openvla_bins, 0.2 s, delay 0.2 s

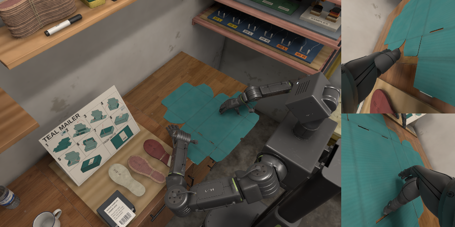R 342 -3 1444, 6 53 85, -100 -4 9, 81, tips 13 -11 103, 18 89 104, 4 89 105, -11 90 102, -24 88 86. L 26 144 1329, -14 61 78, 13 79 -59, 38, tips 45 -74 63, 23 -120 81, 4 -129 86, -15 -122 82, -32 -103 71. Base. Camera 2082, 1 -61 -79

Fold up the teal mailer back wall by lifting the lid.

126 137 135 131 121 130 255 128 128 128 128 128 128 128 128 128 128 128 128 128 128 128 115 128 134 137 143 139 119 128 128 128 128 128 128 128 128 128 128 128 128 128 128 128 128 128 128
